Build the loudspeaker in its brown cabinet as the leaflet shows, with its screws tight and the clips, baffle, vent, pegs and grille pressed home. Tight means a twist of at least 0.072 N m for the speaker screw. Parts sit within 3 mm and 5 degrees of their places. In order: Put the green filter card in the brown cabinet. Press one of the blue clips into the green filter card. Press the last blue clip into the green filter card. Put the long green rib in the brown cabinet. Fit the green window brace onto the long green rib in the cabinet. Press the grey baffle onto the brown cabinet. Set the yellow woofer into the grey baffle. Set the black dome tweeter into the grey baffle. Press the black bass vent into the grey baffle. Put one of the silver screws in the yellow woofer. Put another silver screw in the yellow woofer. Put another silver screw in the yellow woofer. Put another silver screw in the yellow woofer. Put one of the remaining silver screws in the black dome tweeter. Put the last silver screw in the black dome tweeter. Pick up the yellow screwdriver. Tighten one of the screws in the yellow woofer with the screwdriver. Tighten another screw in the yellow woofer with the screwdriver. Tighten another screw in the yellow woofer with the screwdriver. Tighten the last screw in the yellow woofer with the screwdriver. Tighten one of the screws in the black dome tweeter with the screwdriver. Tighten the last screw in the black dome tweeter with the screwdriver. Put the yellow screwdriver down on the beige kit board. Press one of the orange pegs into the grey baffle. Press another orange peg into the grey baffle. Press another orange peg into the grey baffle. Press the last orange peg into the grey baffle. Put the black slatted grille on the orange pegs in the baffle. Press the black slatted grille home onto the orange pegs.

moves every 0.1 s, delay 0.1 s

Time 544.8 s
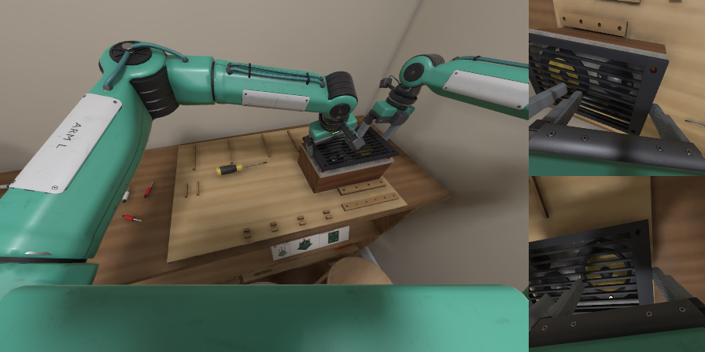C551 R590598373487599498595513527110e643536293 L550596363525592531407531481110e446533333 E500550

L504500499
hold
hold
R497498499 L501498498
R500498499 L497497498
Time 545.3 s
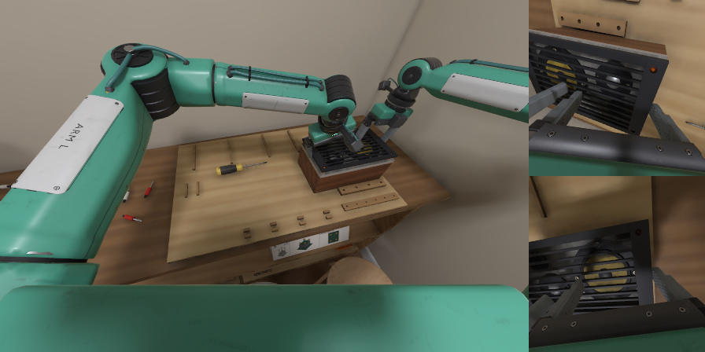C551 R590600373487599498595513527110e643536293 L550597363525592531407531481110e446534333 E500550

R502493500 L496492498
R501488500 L498487498
R493489497 L508488500
R485496495 L516495503
R487506496 L513504503
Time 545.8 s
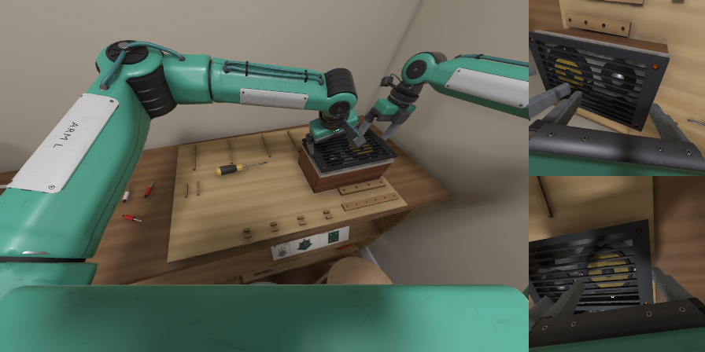C551 R589597373485599497595515527110e643536293 L552593363527591531408534482110e445533333 E500550

R494513498e498501503 L505511501
R498514499 L499514499
R498518498 L499518499
R498518499 L500518500499500499500
L500518500
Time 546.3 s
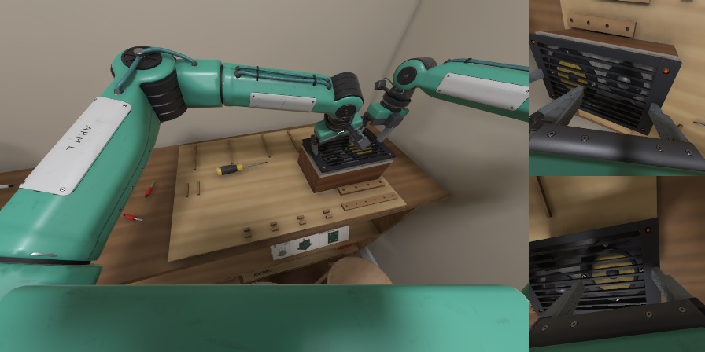C550 R587599374488599500596511527110e643536296 L554595365526591533407533483108e450535335 E500550

hold
hold
R498508498 L500509500
R498499498 L499500500
R498484498 L498485499
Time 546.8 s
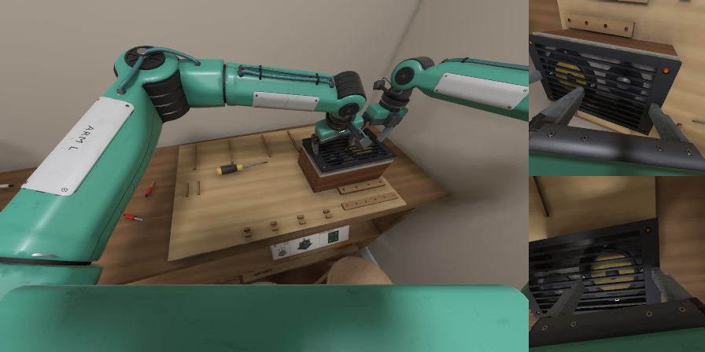C550 R587599373490599499596510527110e642535296 L555595365524592531406531483109e451535334 E500550

R498468498 L495469498e490485498
R497455497 L489459491
R498451496e497483498 L481460484
R498452498e495483500 L474465480
R499456500e493483502 L469468478
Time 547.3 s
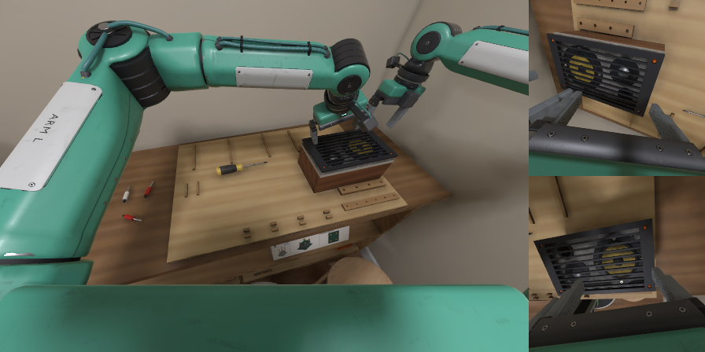C551 R587581372485599498595515527110e642531293 L549579360528591532408534483110e444527332 E500550

R499466500 L468469477
R499476499 L470471478
R499488498 L477477483
L484485488
L492493494
